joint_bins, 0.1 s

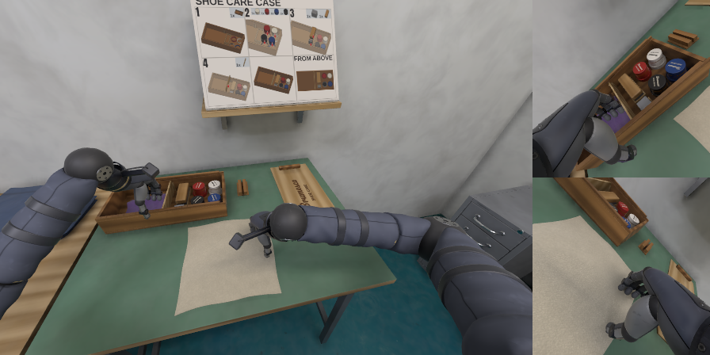R joints 62 38 -74 123 36 -84 66, 484 -73 825, 1 0 -100, 97 23 1, 60, tips 15 9 124, 21 84 125, 4 84 125, -13 85 122, -27 87 109. L joints 57 38 -39 97 47 -89 28, 617 225 905, -5 0 -100, -99 14 5, 60, tips 15 -9 124, 21 -84 125, 4 -85 125, -12 -85 121, -28 -87 109. Torso joints 597. Base. Head -11 37. Camera 136 -17 1323, 78 -16 -60, -20 -98 0

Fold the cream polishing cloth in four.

128 128 128 128 128 128 128 160 128 128 128 128 128 128 128 128 128 128 128 128 128 128 128 119 131 128 147 126 128 136 159 128 128 128 128 128 128 128 128 128 128 128 128 128 128 128 128 128 128 128 128 128
